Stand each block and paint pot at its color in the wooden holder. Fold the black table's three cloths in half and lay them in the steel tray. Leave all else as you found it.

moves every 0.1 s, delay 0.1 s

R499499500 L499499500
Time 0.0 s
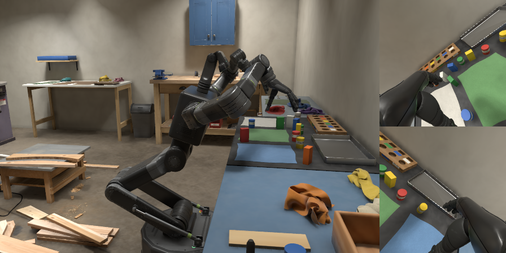C513 R600569601500600500599500484096t515488623i521606624m504606625r487607622l472604602e540550541 L591563705500600500401500516096t515512623i521394624m504394625r487393622l472396602e561544782

hold
Li501500500r500511501l500502501
Li502500500m501500500r500542494l502524507
Li502500500m502500500r502563467l506554496
Lr503549448l507560468
Ll504536455
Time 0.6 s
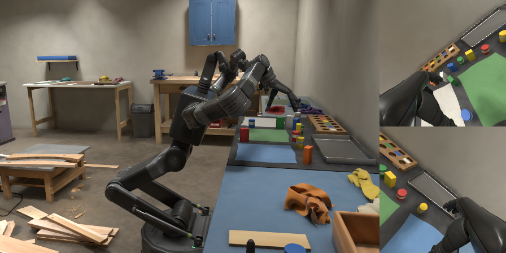C513 R600569601500600500599500484096t515488623i521606624m504606625r487607622l472604602e540550541 L591563705500600500401500515096t515512623i523395624m505394625r489452600l476440604e561544782

Ll501509466
Ll500499488
Lr500499495l501500495
L499500500500502500500t500499500l501499497
L498501501500504500500i500501501
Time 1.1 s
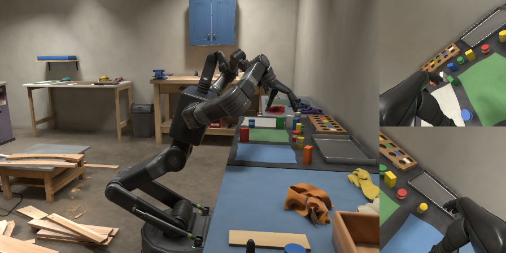C513 R600569601500600500599500484096t515488623i521606624m504606625r487607622l472604602e540550541 L591563705500600500401500516096t515512623i523394624m506394625r490460568l479462562e561544782

L498503501500508500500t500497501i500503501m500501500
L497506502500513500500m500503500
L497508502500516500500
L497508503500518500500t500498500i501497499m500501500
L498508503500518499500t500498501i501497499m500501500
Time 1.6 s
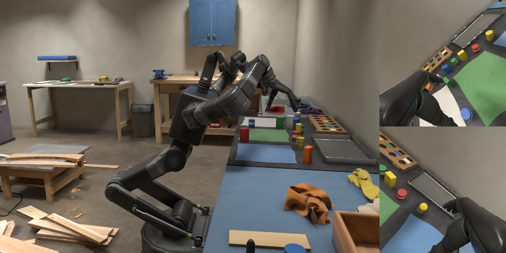C513 R600569601500600500599500484096t515488623i521606624m504606625r487607622l472604602e540550541 L591566705500600500406500533096t515509624i523400626m506396625r490460566l479461560e560548785

L497509502500518500500t500491502i500501500m500504500r500500499l500500499
L497509502499518500500t500498500i500500499m500503500r499500500
L497508502499518500500t500494501i500499500m500503500r499500500
L497508502500518500500t500483502i500504501m500508501r500500498l500500498
L497509502500519500500t500501499i500498498m500503500r501500500l500501500
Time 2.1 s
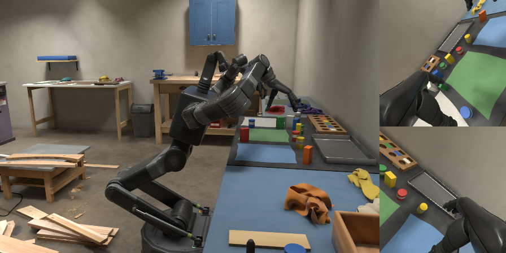C513 R600569601500600500599500484096t515488623i521606624m504606625r487607622l472604602e540550541 L590570706500600500420500559085t515502625i523402627m506400625r490460566l479461559e557556790

L497508502500518500500t500505499i500498499m500501500
L498509503500518500500t500508498i500498498m500499499l500500501
L497508502500518500500t500501499i500502499m500501500
L497509502500518500500t500500499i500502500
L497509502499518500500t500487501i500506501m500508500r499500499l500500499
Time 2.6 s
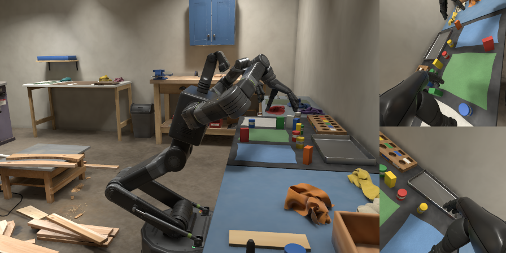C513 R600569601500600500599500484096t515488623i521606624m504606625r487607622l472604602e540550541 L589575707500600500443500582082t515501624i523404625m506404625r491460566l478461559e554563793

L498509502500518500500t500498500i500503500m500503500r499500500l501500500e494507505
L497510502500519500500t500494500i500502500m500502500
L497511502500519500500t500485499i500507500m500507499r500499498l500500498
L497515502500518500500t500500499i500503500m501502500r500500501l500500501
L498517502500518500500t500495500i500504500m500505500r501500500l501500500
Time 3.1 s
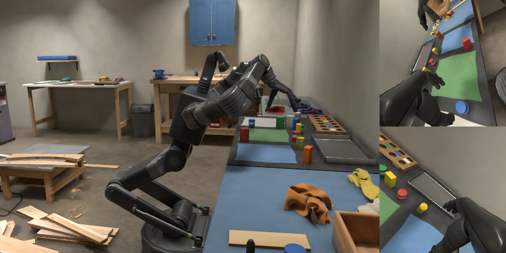C513 R600569601500600500599500484096t515488623i521606624m504606625r487607622l472604602e540550541 L588581709500600500471500596060t515487624i523412626m506413625r490460565l479461558e552567794

L498522501500516500500t500506500m500500501r500500502l500500501
L498525501500512500500t500503500m500501500
L498524500500508500500
L499517500
L499509500500502500500
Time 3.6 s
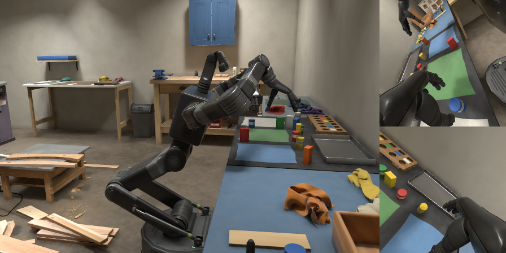C513 R600569601500600500599500484096t515488623i521606624m504606625r487607622l472604602e540550541 L588591709500600500488500599064t515493624i523413626m506413625r490460566l478461559e551570795

L499503500
hold
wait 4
L499498499
hold
hold
